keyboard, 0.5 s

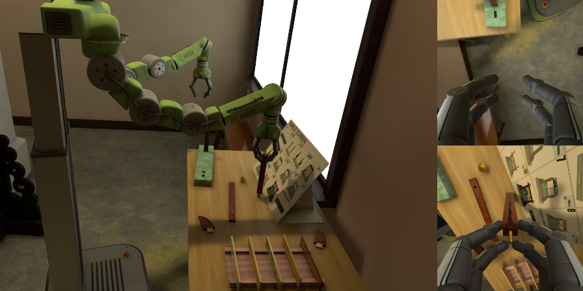R 231 622 1221, 0 100 -1, 97 0 -26, 19, tips 18 -17 146, 18 18 147, -18 10 145, -18 -10 145. L -49 574 1823, 0 100 0, -100 0 3, 37, tips 18 27 146, 18 -27 147, -18 -27 147, -18 27 147. Base. Camera 842, 4 43 90, 100 -8 0

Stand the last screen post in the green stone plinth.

R> d5 r1 w22 x15 L> a1
